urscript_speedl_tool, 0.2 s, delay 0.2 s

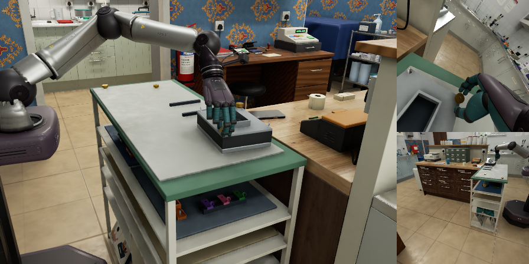R 73 353 848, 0 100 0, 28 0 -96, 34, tips 15 22 125, 24 71 126, 6 71 126, -10 40 66, -21 39 60. Base. Camera 1294, 1 40 92, 100 -2 0

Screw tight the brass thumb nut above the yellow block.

speedl(in_tool([0.000, 0.000, 0.000, 0.00, 0.00, 0.00]), a=5)
rq_move(244)
set_thumb([0.000, -0.010, -0.004])
set_index([0.001, 0.018, -0.004])
set_middle([0.000, 0.019, -0.004])
set_ring([0.000, 0.000, 0.000])
set_little([0.000, 0.000, 0.000])
set_base([0.000, 0.000, 0.00])
